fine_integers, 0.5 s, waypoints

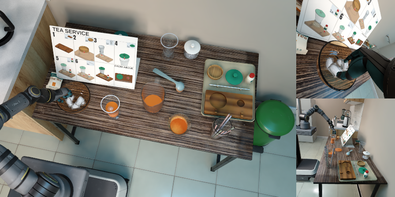R 490 115 86, -5 -5 -100, 71 -71 0, 22, tips 12 15 105, 13 64 105, 5 37 62. Base. Camera 79 -393 1363, 36 8 -93, 20 -98 -1
49023,11517,8630,28744,11922,-976,2210,1248,1537,10464,1289,6359,10529,508,3655,6224,0,0,0

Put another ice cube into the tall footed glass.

48731,11437,3074,28743,11928,-976,2151,1256,1512,10465,1287,6368,10528,507,3654,6209,-1,-1,0
